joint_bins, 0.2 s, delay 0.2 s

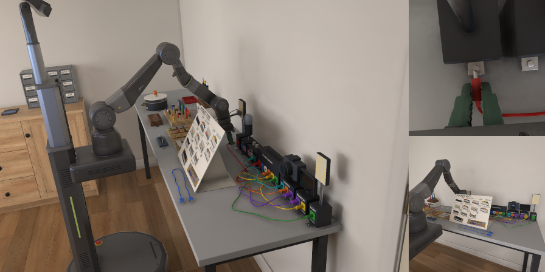R joints -1 61 72 -2 33 6, 696 -62 846, 23 -1 -97, -7 -100 0, 11. Torso joints 513. Base. Camera -18 -1761 1619, 29 88 -37, 94 -34 -7

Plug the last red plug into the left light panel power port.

128 130 124 128 131 128 1 128 128 128 128
